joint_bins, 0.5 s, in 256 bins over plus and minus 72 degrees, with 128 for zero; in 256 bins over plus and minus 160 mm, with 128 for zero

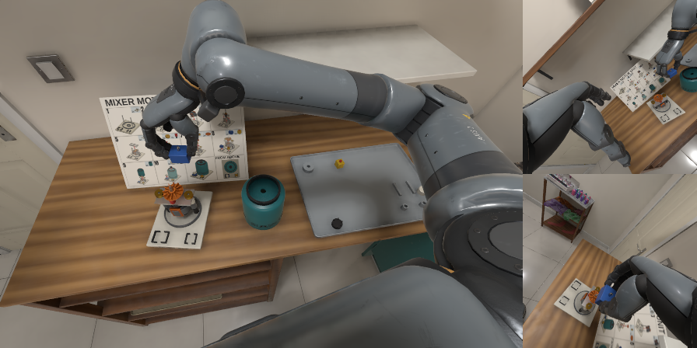R joints 59 50 -45 128 76 -73 15, 464 23 1252, 0 -1 -100, 37 93 -1, 29, tips 17 24 123, 26 70 125, 6 70 124, -14 43 56. L joints 16 87 43 125 109 -104 25, 392 328 1483, 0 1 -100, -94 34 0, 96, tips 17 13 122, 29 -106 123, 6 -107 125, -18 -107 121. Torso joints 844. Base. Head -20 54. Camera 120 -24 1590, 56 -20 -80, -34 -94 0

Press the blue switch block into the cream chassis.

143 98 107 99 111 136 135 39 128 128 128 128 128 128 128 128 128 128 128 128 128 128 128 128 128 128 128 255 128 128 128 128 128 128 128 128 128 128 128 128 128 128 128 128 128 128
